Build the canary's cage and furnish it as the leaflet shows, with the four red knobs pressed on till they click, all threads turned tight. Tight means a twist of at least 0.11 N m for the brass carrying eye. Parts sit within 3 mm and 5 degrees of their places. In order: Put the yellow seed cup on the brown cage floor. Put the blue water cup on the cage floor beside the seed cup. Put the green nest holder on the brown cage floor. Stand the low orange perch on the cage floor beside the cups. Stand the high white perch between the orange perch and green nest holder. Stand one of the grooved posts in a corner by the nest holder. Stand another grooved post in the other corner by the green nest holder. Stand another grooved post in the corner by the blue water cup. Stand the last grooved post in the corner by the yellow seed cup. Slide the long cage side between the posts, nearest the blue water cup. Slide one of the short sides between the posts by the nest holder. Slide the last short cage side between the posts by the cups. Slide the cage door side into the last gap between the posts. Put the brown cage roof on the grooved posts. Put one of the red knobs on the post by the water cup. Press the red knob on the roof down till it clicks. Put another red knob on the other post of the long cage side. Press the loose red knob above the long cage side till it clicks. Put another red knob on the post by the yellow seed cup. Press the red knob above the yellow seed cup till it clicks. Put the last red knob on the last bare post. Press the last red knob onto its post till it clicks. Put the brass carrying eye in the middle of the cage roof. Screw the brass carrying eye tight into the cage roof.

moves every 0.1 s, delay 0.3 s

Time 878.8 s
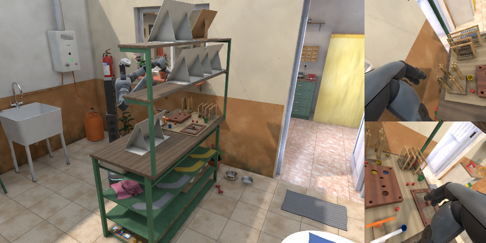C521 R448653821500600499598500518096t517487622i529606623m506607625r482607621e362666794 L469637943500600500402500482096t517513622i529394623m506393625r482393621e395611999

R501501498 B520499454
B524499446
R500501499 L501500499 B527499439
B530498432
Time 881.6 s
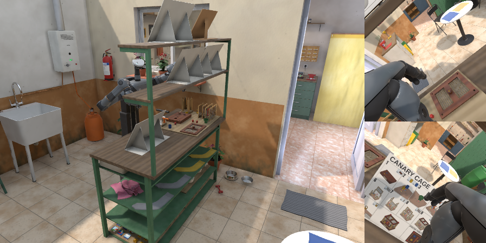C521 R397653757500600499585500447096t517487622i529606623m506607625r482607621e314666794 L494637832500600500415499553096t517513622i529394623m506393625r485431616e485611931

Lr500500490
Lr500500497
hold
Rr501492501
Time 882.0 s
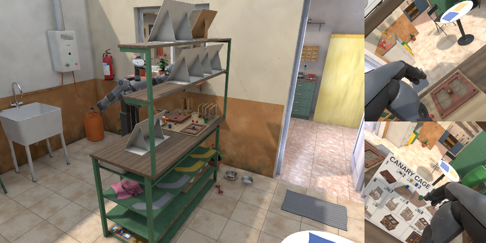C521 R397653757500600499585500447096t517487622i529606623m506607625r482607621e314666794 L494637832500600500415499553096t517513622i529394623m506393625r487460568e485611931

Rr503463497
Rr505438472
Rr504446451
Rr502471455
Rr500493475
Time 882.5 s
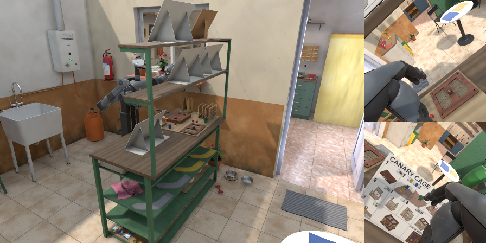C521 R397653756500600499585500447096t517487622i529606623m506607625r486555607e314666794 L494637832500600500415499553096t517513622i529394623m506393625r487460567e485611931

hold
Rr500500494
L501503504t500495502i499505501m500506500
L502509509t500489502i499511501m500511500
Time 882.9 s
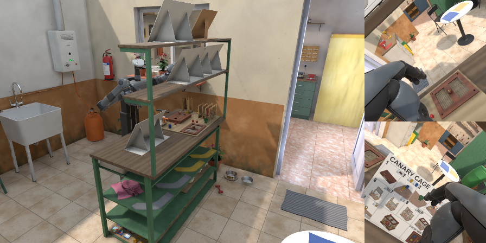C521 R397653756500600499585500447096t517487622i529606623m506607625r487539571e314666794 L494637832500600500415499553096t517513622i529394623m506393625r487460567e485611931

L505516517501500499500t500489502i499511501m500512500
L507524525502500499500t500489500i499512500m500512500
L508530531503499499500t500490500i499512500m500512500
L509534534504499498500t500490500i499511500m500512500
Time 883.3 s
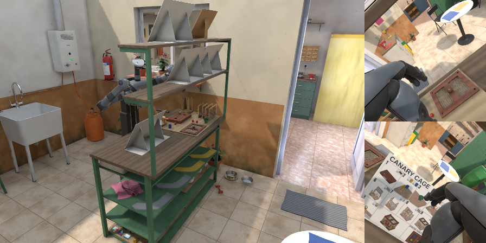C521 R397653756500600499585500447096t517487622i529606623m506607625r487540567e314666794 L496643837501600501415500553081t517502624i528405625m506404625r487460567e486613935

L509535536504499497500t500488500i499511500m500512500
L509536536505499497500t500489500i500505500m500507500
L509536536505499498500t500491500i500505500m500505500
L509536535505499498500t500498500i500504500m500504500
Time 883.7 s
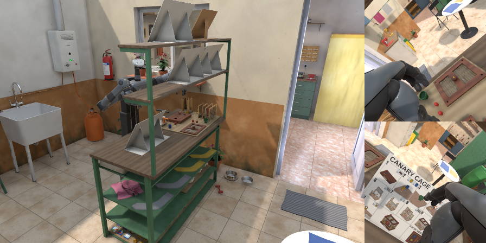C521 R397653756500600499585500447096t517487622i529606623m506607625r487540567e315666794 L499656850504600506415500552057t517492624i527418625m506417625r487460567e488618949

L509536535505500498500t500498500m500503500
L509536535504500498500t500498500r500500499
L509536535504499498500t500491499i500505499m500505499r500500498
L509536536505499497500t500499500i500500499m500501500r500499500
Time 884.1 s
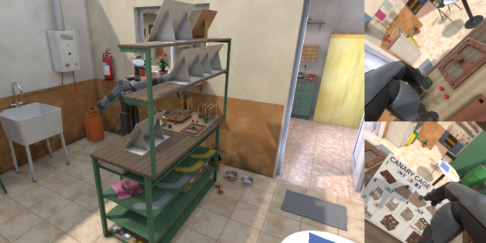C521 R397653756500600499585500447096t517487622i529606623m506607625r487540567e314666794 L503672866507599513414500551044t517484624i526424625m506423625r487460567e486622962

L509536536505499497500i500499500m500499500
L509536535504499498500r500500501
L510536535504499498500
L510536536505499497500
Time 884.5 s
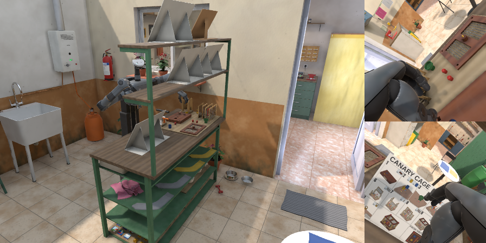C521 R397653756500600499585500447096t517487622i529606623m506607625r487540567e315666794 L508688883511597520414500550039t517481624i526425624m506425624r487460567e482626974

L509536535505499497500
L509535534504499498500
L508531531503500498500
L506526526502500499500
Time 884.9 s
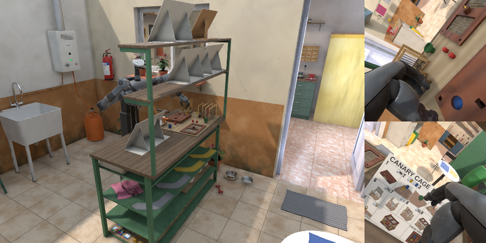C521 R397653757500600499585500447096t517487622i529606623m506607625r487540567e314666794 L512704898515595526413500549042t517482624i526424625m506424624r487460567e478629983

L505520520502500499500
L504514513
L502509507
hold
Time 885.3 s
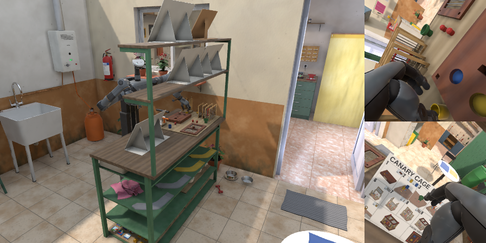C521 R397653757500600499585500447096t517487622i529606623m506607625r487540567e315666794 L515716910516594530413500549042t517482624i526424625m506424624r487460567e474631988

hold
hold
R506503505500499500500t500505502i499495501m500494500 L500507503
R513507511500497500500t500511502i499489501m500489500 L500515505499499501500t500496500i500503500m500503500
R517510515500493500500t500511502i499489501m500488500 L501517505t500490500i499508500m500508500e503502497
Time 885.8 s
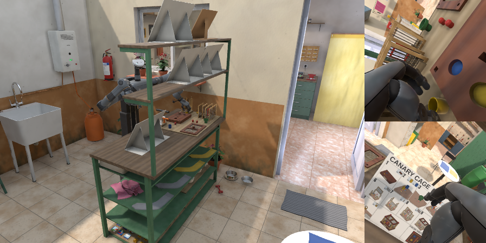C521 R397653756500600499585500447096t517487622i529606623m506607625r487540567e314666794 L516718912517594530413500549042t517482624i526424625m506424624r487460567e474631988

R520511517500488500500t500511500i499488500m500488500 L502514505t500494500i499506500m500506500
R521512517500485500500t500510500i499488500m500488500 L502507503t500494499i500502500m500502500r500500499
R522513518500483499500t500510500i499489500m500488500 L500503501t500498500i500502500m500502500r500500499
R522513519500482499500t500512500i499489500m500488500 Lt500496500i500505500m500505500
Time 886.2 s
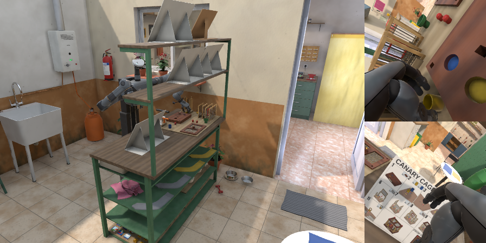C521 R404657762499600499590500456078t517499624i528593625m506594625r487540567e315666794 L516725914516594529412499548029t517476624i526430625m506430625r487460567e475632988

R522513519500482500500t500511500i500495500m500490500 Lt500501500
R522513519500482500500t500509500i500495500m500495500 Lt500497499i500501499m500501499
R522513519501482499500t500502500i500496500m500497500 L500499500t501490498i500502499m500502499r500500499
R522513519501482499500t500502500 L498492498t501483496i500504499m500504498r500500497
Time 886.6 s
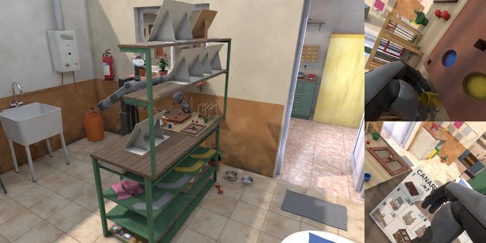C521 R412662769500600499598500478054t517511624i527580625m506581625r487540567e318666792 L516725914516594530412499548026t517475624i525432625m506432625r487460566e475632988

R521513518500482500500m500498500e510490492 L497483495t501483496i499507499m500506498
R521513518500482500500t500507499i500496499m500496499r500501498 L497474494500498500500i499509498m500508497r500500497
R522513518500483499500t500501500i500500499m500499500r500501500 L497470494501495500500r500500497
R522512519500483499500i500501500m500501500 L492476492501493500500
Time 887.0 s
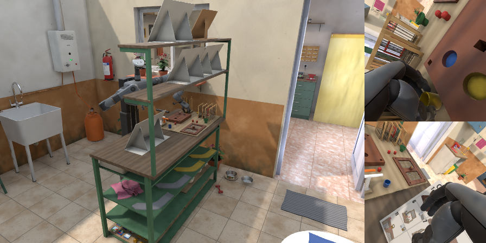C521 R423668778500600499600501506044t517516624i526576625m506577625r487540567e323663788 L516723914516594529412499548024t517472623i525431625m506431625r487460564e474631988

R522513519500482500500r500500501 L487484488500493500500r500500497
R522513518500482500500 L479493482500492500500
R523513518501482499500 L471499478500490500500r500499497
R523514518501482499500 L470504479501490500500
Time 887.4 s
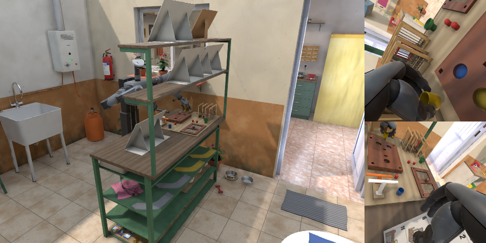C521 R432674786499600499594501533041t517518624i526576624m506575624r487541567e330660784 L513712911513594531409499541024t517472623i525432625m506432624r487460561e475629987

R522514518500482499500 L473507483501492500500
R522514518500482499500 L480507489500494501500r500499499e513506478
R522514518500482500500 L487507495
R521514518500483500500 L494504498500499500500
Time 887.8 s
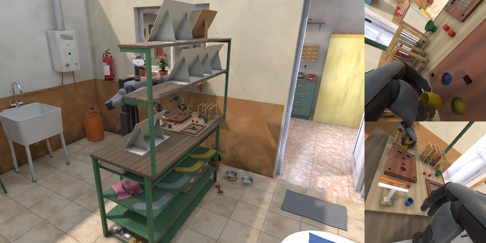C521 R442680793500600499582501558042t517517624i526576625m506576624r487541567e343663780 L501712902509594533404500528024t517472623i525432625m506432624r487459558e484634975

R521515518500483499500
R520517517500482499500
R519518516500482500500
R519520516500482500500
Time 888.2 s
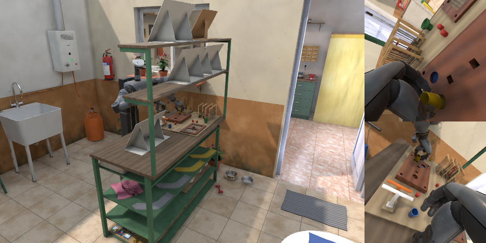C521 R453688802500600499560500580042t517517624i526576625m506576624r487541567e358668780 L496714900508594533403499524024t517472623i525432625m506432624r487458557e486635971

R519521515500482499500
R517523513499482499500
R515524512499483500500
R513524511500483500500
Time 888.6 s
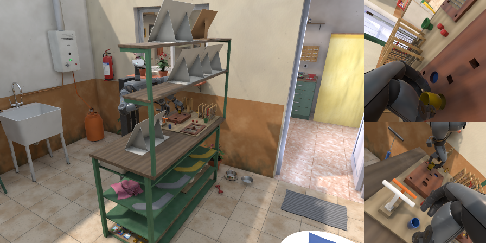C521 R462697808500600500535500594042t517517624i526576625m506576624r487541567e372673782 L496714900508594533403499524024t517472623i525432625m506432624r487458557e486635971

R512525510500484500500
R510525508500486500500
R508523506500490499500
R506519504499494499500
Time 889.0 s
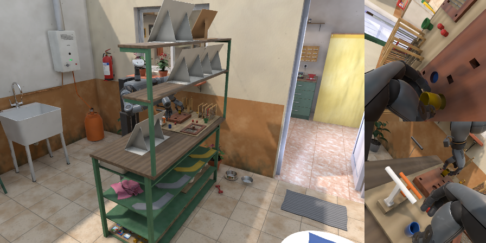C521 R468706813500600500513500599042t517517624i526576625m506576624r487541567e383676787 L496714900508594533403499524024t517472623i525432625m506432624r487458557e486635971

R503514503
R501507501
R499502500500500500500
R499500500
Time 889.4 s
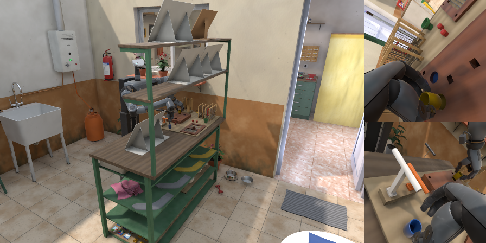C521 R471716815501600499499501600042t517517624i526576625m506576624r487541567e388678790 L496714900507594533403499524024t517472623i525432625m506432624r487458557e486635971

R500500500
hold
L500501500498500500500
L500502500496500500500
L500503501496500500500
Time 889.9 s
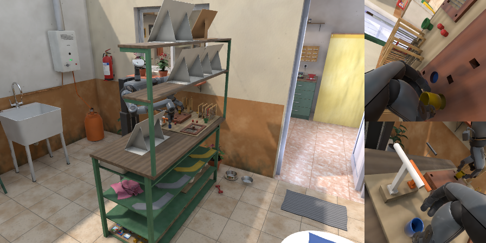C521 R471717815501600499499501600042t517517624i526576625m506576624r487541567e388679790 L496714900507594533403499524024t517472623i525432625m506432624r487458557e486635971

L500504501496500500500
L499505500
L499505500
L500505500
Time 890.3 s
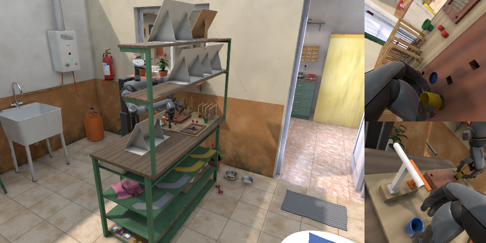C521 R471717815501600499499501600042t517517624i526576625m506576624r487541567e388679790 L496715900507596528403500524024t517472623i525432625m506432624r487458557e484635974

L500505500
L500504500
L500504500
L500505500
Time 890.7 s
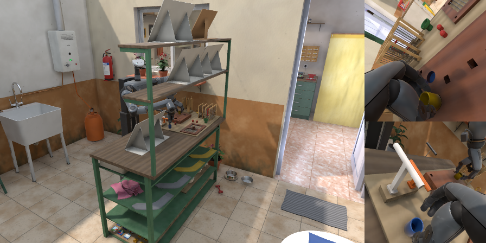C521 R471717815501600499499501600042t517517624i526576625m506576624r487541567e388679790 L496718900507596527403500524024t517472623i525432625m506432624r487458557e485636973

L500505500
hold
hold
R500507500 Lt502489497i500506498m500506498r500499499
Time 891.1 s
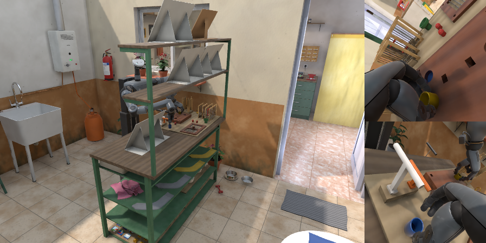C521 R471717815501600499499501600042t517517624i526576625m506576624r487541567e388679790 L496720900507596527403501524024t517472623i525432625m506432624r487458557e485637973

R500515500501499500500t500504500i500497500m500497500 L500500500t501496499i500502499m500502499r500499500
R500517500t500510500i499492500m500492500 Lt500501500i500499500m500499500r500501500
R500514500500500500500t500506500i499494500m500494500 Lt500501500i500499500r500501501
R500508500t500506499i500498500m500498500r500500499 Lt500502500i500498500m500498500
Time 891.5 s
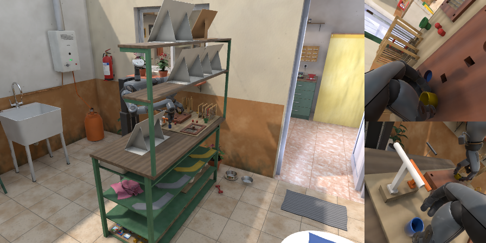C521 R471720815501600500499500600041t517518624i526576625m506576624r487541567e388680790 L496720900507596527403501524024t517473623i525432624m506432624r486457557e485637973

Rt500502500i500498500m500498500r500499500 L500499500t500502500i500498500m500497500
Rt500504500i500495500m500495500 L500491500t500507500i501494500m500494500r500500501
L502482500t500508500i501494500m500493500r500501505
Rt500502499i500499499m500499499 L506476499499500501500t500506500m500497500r500501505
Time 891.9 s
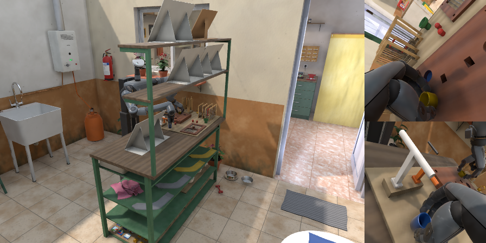C521 R471724815501600500499500600028t517526624i526570625m506570625r487540566e388681791 L496720900507596527403501524029t517475624i526430624m506429624r487458557e485637973

R499499500t501509498i500498499m500498499r500501498 L512472498498501501500r500501506
R500492501t501515496i500495499m500496498r500500497 L524470496497502501500r500500505
R502484504t501516496i499493499m500494498r500500497 L534469494495502502500t500503500i500498500m500498500
R507479512500501500500t501515496i499491498m500492497r500500497 L541471493494503502500t500508500i501493500m500492500r500500502
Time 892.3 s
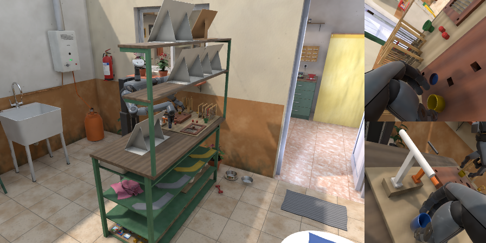C521 R471724815501600500499500600026t517526624i525568624m506568624r487540567e388681791 L499710899507596526403500525042t516482624i526424624m506424624r487460563e483632976

R512478521500502500500r500500497 L546473493493504502500t500511500i501490500m500489500
R517480532500503500500r500500497e518493506 L548477492493503502500
R521482541500504500500t502515496r500500497 L550480492493503502500
R523487545500505500500 L550483491493503502500
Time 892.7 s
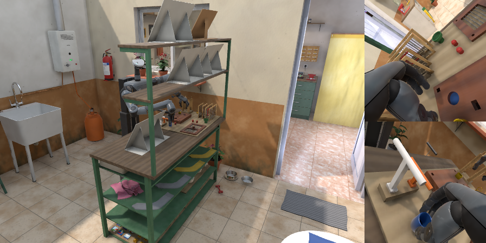C521 R473717819501600500500500600024t517528623i525568625m506568624r487540563e391679791 L513699896505598519404499528051t516487624i527420625m506419624r487460566e479628981

R523492547500505500500r500501497 L550485491493503502500
R522496548501505500500 L549486491493503502500
R522498548501505499500 L548488491494503501500
R522500548500505499500r500501499 L542491492495503501500e510505483
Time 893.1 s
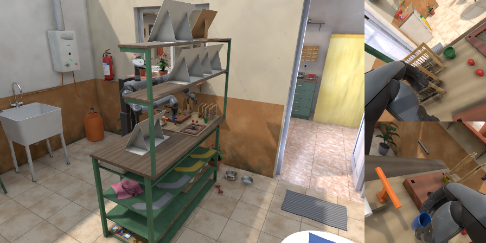C521 R483710836500600500506500600024t517528623i525568625m506568624r487540560e401677797 L535690891502600509406499533063t516493624i527414624m506413624r487460566e481629978

R522500547500505499500 L534493494e509503483
R522502548500505499500 L524495495498500500500
R522503547500505499500r500501499 L515497496
R523503547500505499500 L507499499
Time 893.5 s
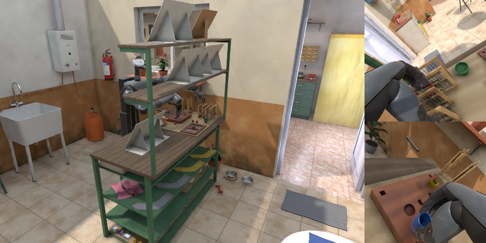C521 R493710858500600500514500599024t517528623i525568625m506568624r487542557e412677808 L555685887499600501407498537064t516493624i527414624m506413624r487460566e486632970

R523503544500505499500
R519504538500504499500
R515504530500503499500
R511504521
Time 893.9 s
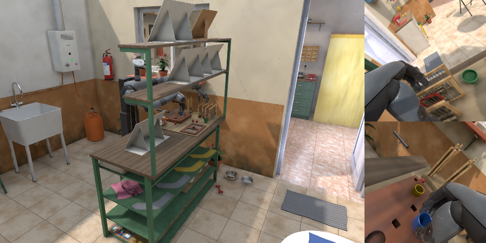C521 R504711878499600500521500598024t517528623i525568625m506568624r486543557e422674822 L561684886499600500407499537064t516493624i527414624m506413624r487460566e487633968

R507504513
R504503506
hold
hold
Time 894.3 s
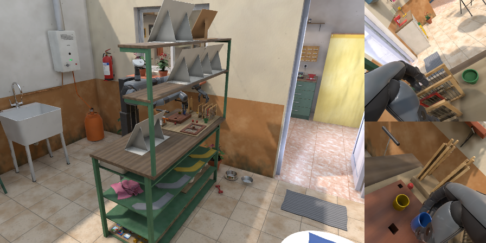C521 R510713891499600500525500597024t517528623i525568625m506568624r486543556e427672832 L561684886499600499407499537064t516493624i527414624m506413624r487460566e487633968

hold
hold
R500501498501500500500
R501503497501500501500
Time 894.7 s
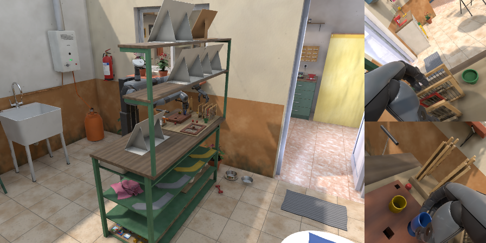C521 R511713892500600500525500597024t517528623i525568625m506568624r486543556e427672832 L561684886499600499407499537064t516493624i527414624m506413624r487460566e487633968

R501504498501500501500
R500504499
R500504499
R500505500
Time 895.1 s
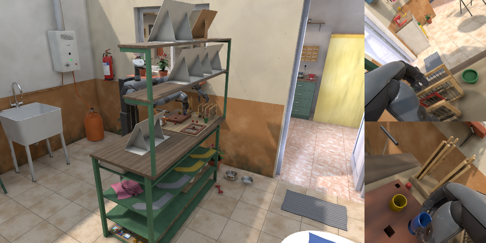C521 R511714891499600501525499597024t517528623i525568625m506568624r486543556e427672833 L561684886499600500407499537064t516493624i527414624m506413624r487460566e487633968

R499505501
R499505500
R500504500
R500504500t503515496m500493498
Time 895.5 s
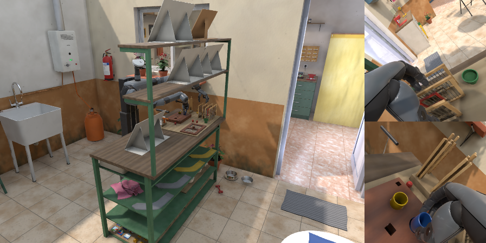C521 R511716891499600502525499597024t517528623i525568625m506568624r486543556e427673833 L561684886499600499407499537064t516493624i527414624m506413624r487460566e487633968

R500505500
R500505500
hold
hold
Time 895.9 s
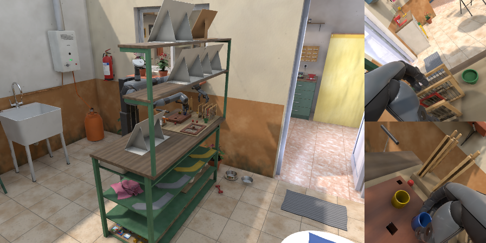C521 R511718891499600502525499597024t517528623i525568625m506568624r486543556e426674833 L561684886499600499407499537064t516493624i527414624m506413624r487460566e487633968

Rt502512497i499494498m500495498
R500500499t501504499i500498499m500498499
Rt500499500i500501500m500501500e501497497
Rt500499500i500501500m500501500
Rt500498500i500502500m500502500
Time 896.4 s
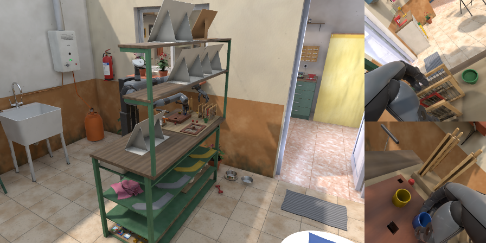C521 R511719891499600502525499597024t518528623i525568624m506568624r486543556e426674833 L561684886499600499407499537064t516493624i527414624m506413624r487460566e487633968

R500498500t500498500i500502500m500502500
R500491500t500494500i501506500m500506500r500499502
R499483499t500493500m500506500r500499505 L500500498
R497480494r500498506 L499501492
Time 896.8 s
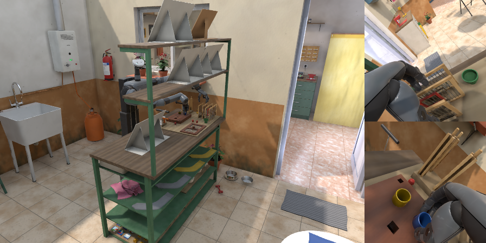C521 R511719891499600502525499597029t518525624i526570624m506570624r486543556e427673833 L561684886499600500407499537064t516493624i527414624m506413624r487460566e487633968

R494480488500501501500t499496500r500498506 L499503484502501499500
R488482477500502501500r500499505 L498507472505502498500
R482483467500503500500t499504500i500498500m500498500r500500504 L497510462507503497500
R479485458501504500500t500506500i500495500m500495500 L497515457509504496500
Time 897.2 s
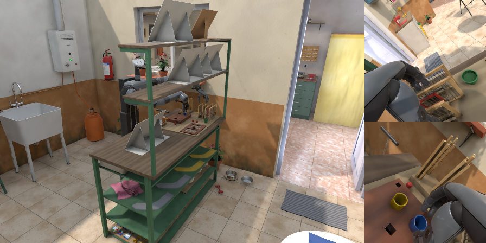C521 R510712889499600502525499597040t517519624i526576625m506576624r487541562e426671829 L561684884499600500407499537064t516493624i527414624m506413624r487460566e488633965

R476487454500504500500 L497522455511504495500
R475489453500504501500t500505500i500495500m500495500 L499529458511504494500
R474491453500504501500t500504500i500496500m500496500 L502533463511505494500
R475493454500504501500i500496500m500496500e469503467 L506536470510504494500
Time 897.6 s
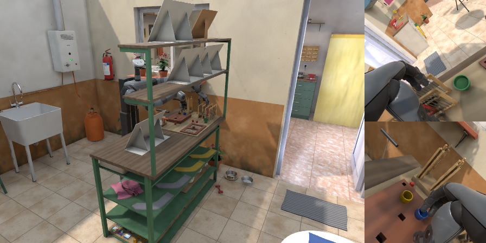C521 R502704874500600502530499595034t517522624i526573625m506573624r487540566e417675813 L560690868504599512409499542064t516493624i527414624m506413624r487460566e492635947

R475495454500505501500t500503500i500498500m500498500 L508537476508504494500
R475496453500505501500t500501500i500499500m500499500 L509533483505503496500
R474496452499504501500t500504499i500498500m500498500 L509527488502501498500
R474495453499504500500t501509498i500495499m500496499r500500497 L507520493
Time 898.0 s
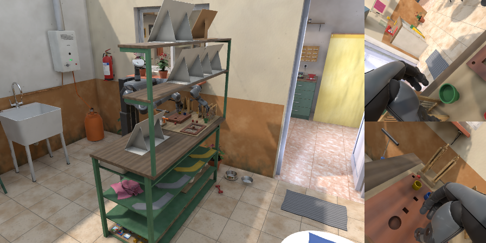C521 R491701853500600501536499593025t517526624i525568625m506568624r487540566e403677798 L562705853513595527412499547064t516493624i527414624m506413624r487460566e491642927

R475496453500505500500t500499500i500499500m500499500r500500501 L504514497
R476496454500504501500i500501500r500500501 L502506499
R476496455500504501500 L501502500
R480497460500503501500
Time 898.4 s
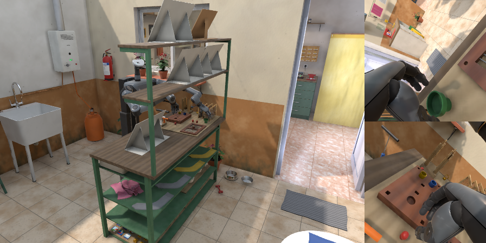C521 R478699830501600500544499590016t517532622i525564624m506565624r487540565e387678789 L565716848516594530413499549064t516493624i527414624m506413624r487460566e489648918

R484498468500502501500
R489498478
R492499485499501500500
R496499493
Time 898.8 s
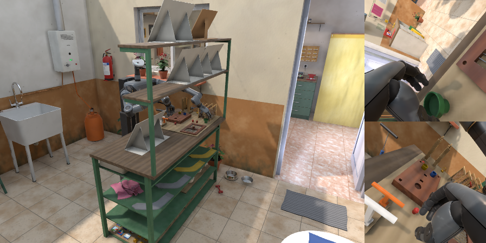C521 R469697814500600500548499588023t517527623i525566624m506566624r487540567e376676784 L565717848516594530413499549064t516493624i527414624m506413624r487460566e489649918

R499499498
hold
hold
L502507503501500500500
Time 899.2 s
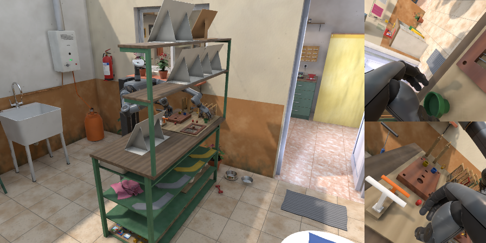C521 R466697809500600500549500587023t517527623i525566624m506566624r487540567e373676784 L565717848516594530413499549064t516493624i527414624m506413624r487460566e489649918

L503514506t500496500i500504500m500503500
L503516506t500491500i499509500m500508500
L503513505t500499500i500503500m500505500
L501508503t501495500i500502500m500502500
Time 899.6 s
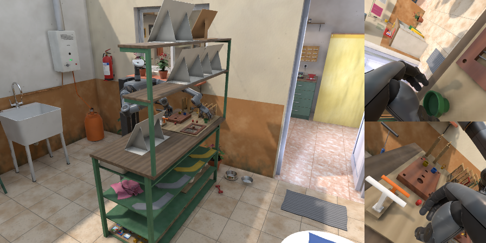C521 R466697809500600500549500587023t517527623i525566624m506566624r487540567e373676784 L566720849516594531413499549063t516493624i527414624m506413624r487460566e489650917

Lt500499500i500502500m500502500
Lt500496500i500505500m500505500
Lt500496500
Lt501500500i500501500m500501500
